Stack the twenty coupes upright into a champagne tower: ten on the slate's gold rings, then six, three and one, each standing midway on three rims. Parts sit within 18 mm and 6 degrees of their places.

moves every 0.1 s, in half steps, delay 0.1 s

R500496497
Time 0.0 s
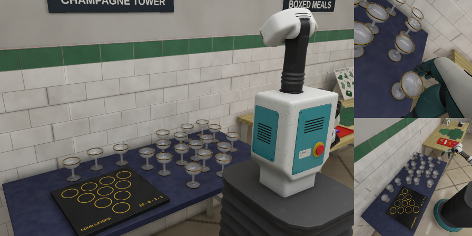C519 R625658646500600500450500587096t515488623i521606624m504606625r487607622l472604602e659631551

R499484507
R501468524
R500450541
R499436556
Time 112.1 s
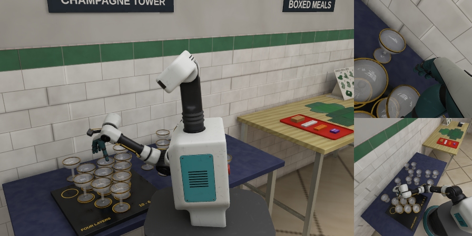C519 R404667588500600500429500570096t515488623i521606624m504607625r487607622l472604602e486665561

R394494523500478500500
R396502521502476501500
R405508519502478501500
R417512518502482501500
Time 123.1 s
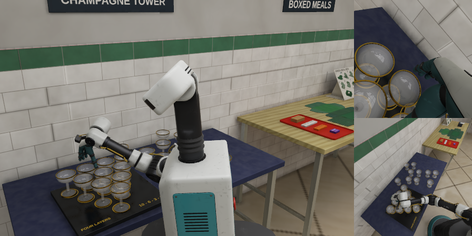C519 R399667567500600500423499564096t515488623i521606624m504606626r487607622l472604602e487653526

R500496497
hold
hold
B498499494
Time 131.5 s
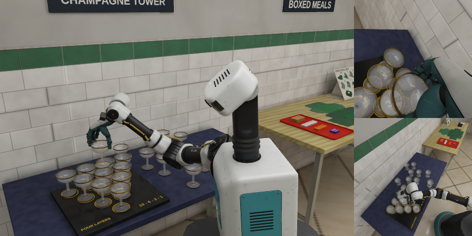C519 R415639551500600500405500531080t515500624i521595625m504595625r487590622l473591608e501639529

Rt500516501 B500500514
Rt500515501m501495501
Rt500517500
Rt500518500i500489501
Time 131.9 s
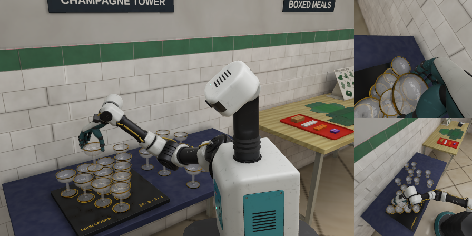C519 R412639548500600500404500528080t515500624i521595625m504595626r487590622l473591608e498639527

Rt500520500i500488501m500494500
hold
Rt500519501
Rt500518501i499489501
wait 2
R500516500t500520500i499488501
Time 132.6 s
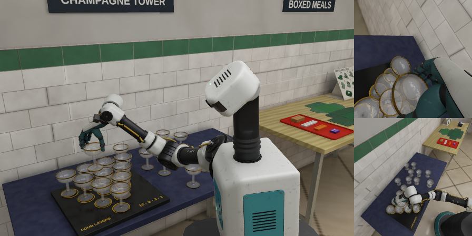C519 R412639548500600500404500529080t515500625i521595625m504595626r487590622l473591608e498639527

R499536502500498500500t500522500i499487501m500493500
R500546500
R503542500r500497500
R503528500
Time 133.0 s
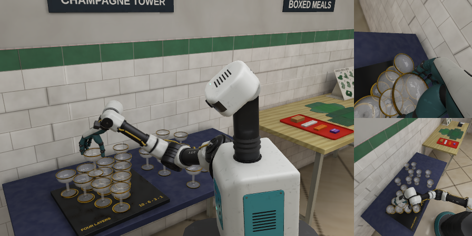C519 R411649548500600500404500528080t515500625i521595625m504595626r487590622l473591608e502641528

R501514498t500516501i499490501m500495500r500498500l500499501
R503504497t500505500i500497500m500498500r500499500l500500501
Rt500499500i500501500m500501500r500501500l500501500
Rt500497500i500503500m500503500r500504500l500503499
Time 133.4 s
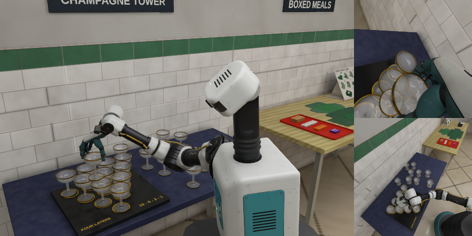C519 R411651548500600500404500528082t515499624i521595625m504595626r487590622l473591609e504642529

Rt500496500i500505500m500505500r500506500l500506498
Rt500489499i500508500m500511500r501512500l500514493
Ri500505500m500509500l499512494
Rt500494499i500505499r501508500l499507496
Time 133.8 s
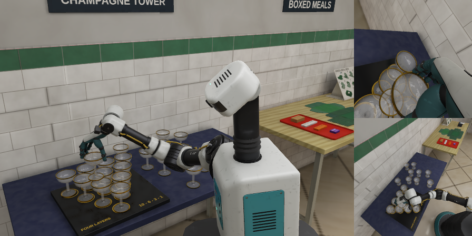C519 R411651548500600500404500528096t515489623i521604625m504605626r487601622l473603603e504642529

Rr500506500l499502499
Rr500504500
hold
hold
R501480498
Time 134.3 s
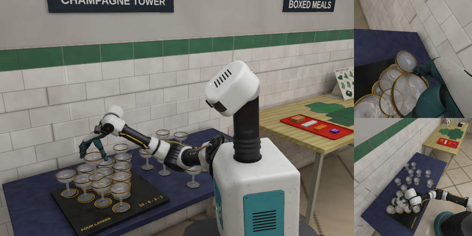C519 R411651548500600500404500528096t515488623i521604625m504607626r488607622l472605602e503642529

R502464501
R506454512500502500500
R512458530500506500500
R519484556502510501500
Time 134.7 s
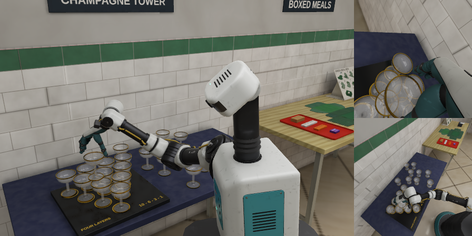C519 R412644551500600500404500530096t515488623i521604625m504607626r488607622l472605602e501639529

R521518576502514501500
R520546580500516500500
R515560574500518500500
R510566567500518500500
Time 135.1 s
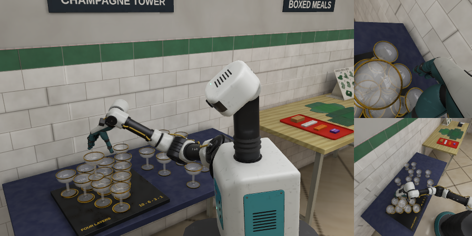C519 R416652568500600500408500540096t515488623i521604625m504607626r488607622l472605602e508636534

R507566565502518501500
R506558559502518501500
R507546549500514500500
R505524529500508500500
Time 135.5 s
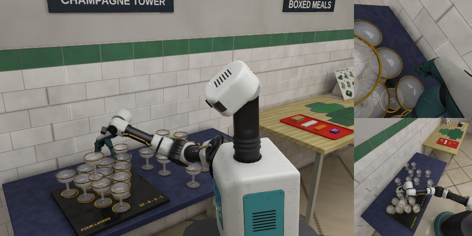C519 R417666581500600499414501551096t515488623i521604625m504607626r488607622l472605602e506639532

hold
hold
hold
hold
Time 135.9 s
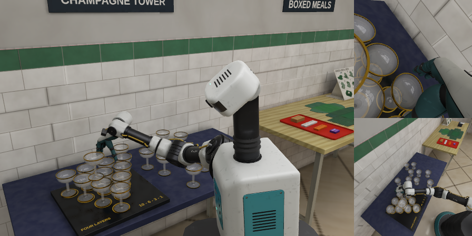C519 R417667582500600500415500552096t515488623i521604625m504607626r488607622l472605602e505639532

hold
B498498496
B493494485
R506496499 B486488470
B478482456
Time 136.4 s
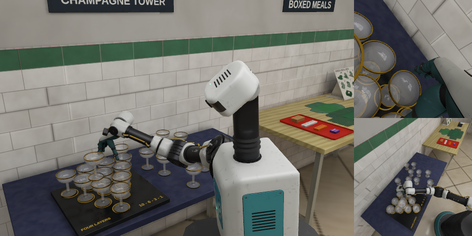C519 R422667588500600500416500555096t515488623i521604625m504607626r488607622l472605602e513639536

B472478445
B469476439
R504494495502500501500 B470476438
B472477442
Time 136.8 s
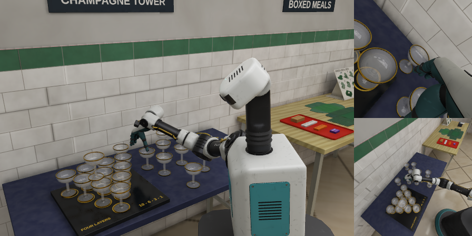C519 R465667618500600499427500568096t515488623i521604625m504607626r488607622l472605602e547639552

B476480449
B482485463
B489492478
hold
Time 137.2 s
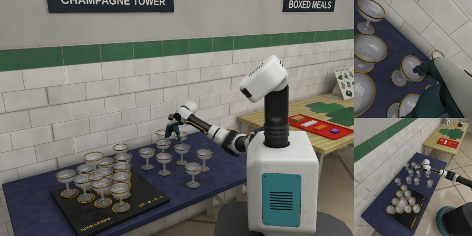C519 R502667636499600500436500577096t515488623i521604625m504607626r488607622l472605602e570639559

hold
hold
hold
hold
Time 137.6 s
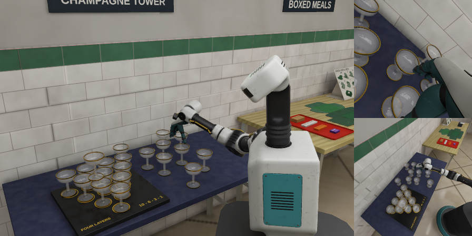C519 R502667636500600500437500577096t515488623i521604625m504607626r488607622l472605602e570639559

hold
hold
hold
hold
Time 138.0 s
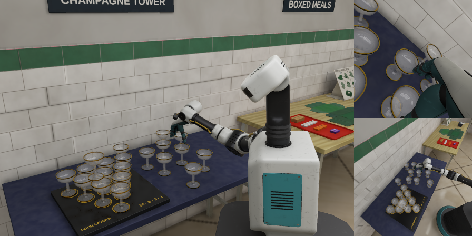C519 R503667637500600500437500577096t515488623i521604625m504607626r488607622l472605602e570639559

R508508506500502500500
R517520517500506500500
R522536520500508500500
R523544519500508500500
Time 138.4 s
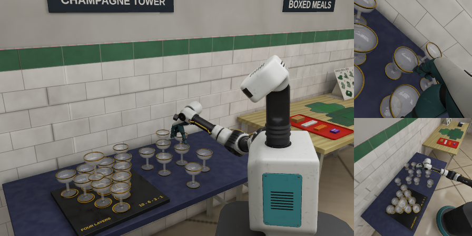C519 R505670639500600500439500579096t515488623i521604625m504607626r488607622l472605602e570640559

R515544510
R507538501
R503528497
R504516495t500505501i500495500m500494499r500494500l501496502
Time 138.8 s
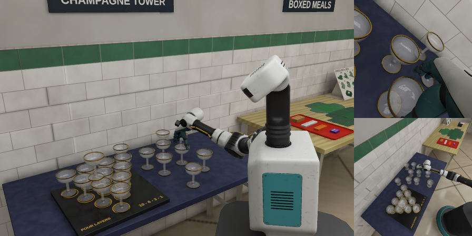C519 R507680641500600500441500581096t515488623i521604625m504607626r488607622l472605602e570642557

R504506495t500511501i500489500m500488499r500488500l501491505
R504502495t500508501i500490500r500489500
Rt500506500i500494499m500495500r500496500l500494503
R501496496t500502500i500505499r500495500l500497502
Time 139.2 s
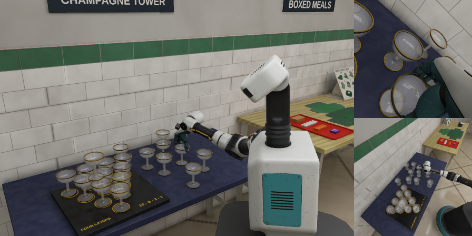C519 R508682641500600500441500581084t515496624i521594626m504596625r488596622l472597606e570643557

Rt500516501i500497501m500497500l500497501
Rt501528501i499488502m500492500
Rt501534499i499483502m500490500
Rt501529499
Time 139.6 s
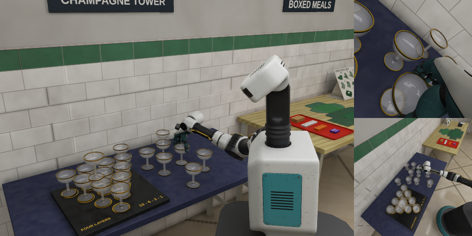C519 R507682641500600500441500581080t515501625i521596626m504596625r488592622l473591609e570643557

R503492497i500482501m501488500r500496500l499501500
R503480497m501487500
R501462496
R501440493r500496500
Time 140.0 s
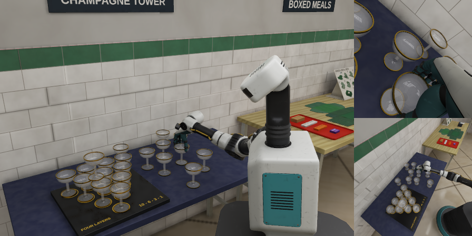C519 R507680641500600500441500581079t516501625i522595626m504595625r487591622l472590609e570642558

R499424489502502501500
R492410478502504501500
R484400466500506500500t499527499i499484501m500489500
R472406452498508499500
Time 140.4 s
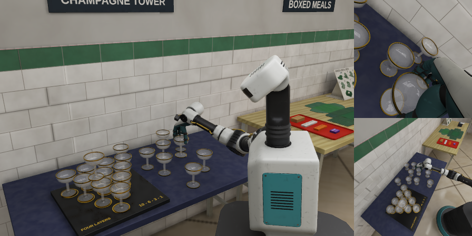C519 R506664638500600501443499582079t516501625i522595626m504595625r487590622l472591609e571638560

R462416439500510500500
R452436426500510500500
R446452418500510500500
R441470414500508500500
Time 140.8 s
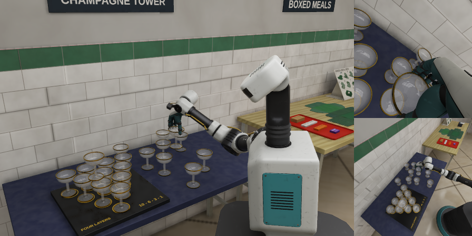C519 R497649625500600501449499586079t516501625i521595626m503595625r487590622l472591609e561640557

R439480413500508500500
R436486410498510499500
R436488410498510499500
R437490409500510500500
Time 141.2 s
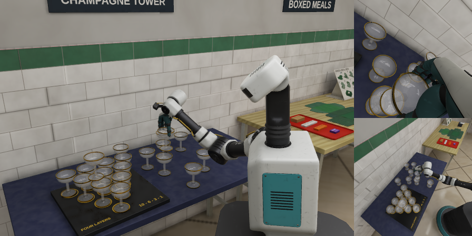C519 R483645607500600500455500589079t516501625i521595626m503595625r487590622l472591609e544646546

R439492410500510500500
R438492411500510500500
R436490410500508500500
R438492411500508500500
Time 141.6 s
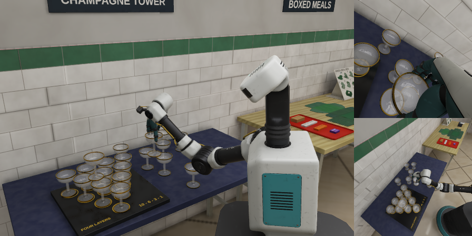C519 R469644588500600500462500592079t516501625i521595626m503595625r487590622l472591609e527649530

R438492411500510500500
R439492413500510500500
R439492413500510500500t499526499i499485501m501490499r501497500
R438494411500508500500
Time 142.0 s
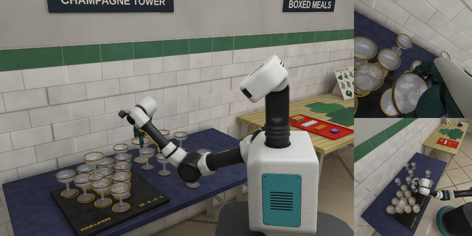C519 R455643570500600500469500595079t516501625i521595626m503595625r487590622l472591609e514646513

R439494413500508500500
R444496419500508500500t499526499
R451498427500508500500i499486501
R461500443500506500500t499525499
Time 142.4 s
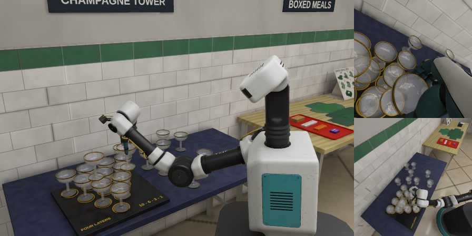C519 R443643554500600500474500597079t515501625i521595626m504595625r488590622l472591609e508642502

R471500456499504502500
R486500476
hold
Rt500524500i499487501m501491500
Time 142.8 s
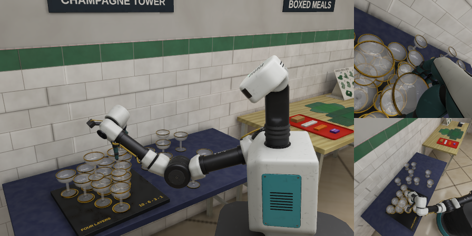C519 R437644545500600500477500597079t515501624i521595626m504595625r488590622l472591609e505639495

Ri499488501
R499496494t500523500
R491504482500502500500m500491500
R481512469500504500500
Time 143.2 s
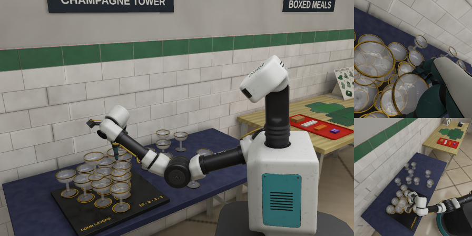C519 R436644545500600500477500597079t515500624i521595626m504595625r488590622l472591609e504639494

R481522469501504498500
R488528477
R496524489
R501514496t501518501i499491501m500493500r501498500
